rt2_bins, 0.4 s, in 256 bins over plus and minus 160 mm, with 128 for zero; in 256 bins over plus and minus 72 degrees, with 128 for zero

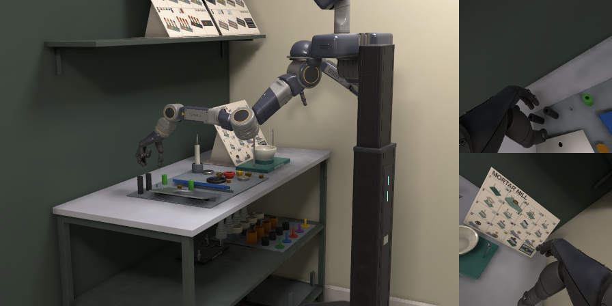R 457 -390 278, 0 -1 -100, 100 -1 0, 96, tips 15 -12 123, 21 106 124, 4 106 125, -13 107 122, -28 104 102. L 610 479 121, 0 -1 -100, -96 -28 1, 49, tips 15 -15 124, 23 -79 125, 6 -79 125, -10 -40 66, -21 -39 59. Base. Camera -1005 2250 644, 56 -80 -20, -82 -57 -1

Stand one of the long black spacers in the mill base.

0 128 126 127 128 128 128 0 128 128 128 128 128 128 128 128 128 128 128 128 128 128 128 128 127 128 128 128 128 125 128 128 128 128 128 128 128 128 128 128 128 128 128 128 128 130 152 123
